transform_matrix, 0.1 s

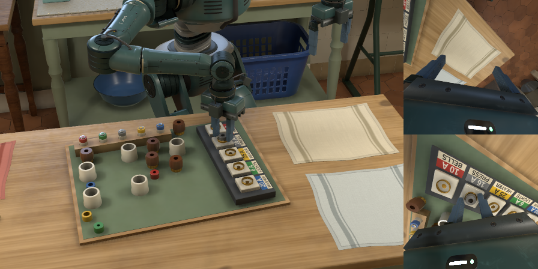R 427 -256 886, 0 0 -100, 94 34 0, 32. L 475 75 1072, 0 0 -100, 0 100 0, 110. Base. Camera 1544 -1116 1849, -67 48 -56, 59 81 -2
right matrix: -0.337 0.941 0.001 0.427 0.941 0.337 0.004 -0.256 0.003 0.002 -1.000 0.886; gripper: 0.032
left matrix: -1.000 0.000 0.000 0.475 0.000 1.000 -0.001 0.075 0.000 -0.001 -1.000 1.072; gripper: 0.110
base: 0.000 0.000 0.000

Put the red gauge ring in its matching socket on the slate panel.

right matrix: -0.337 0.941 0.001 0.427 0.941 0.337 0.005 -0.261 0.004 0.003 -1.000 0.901
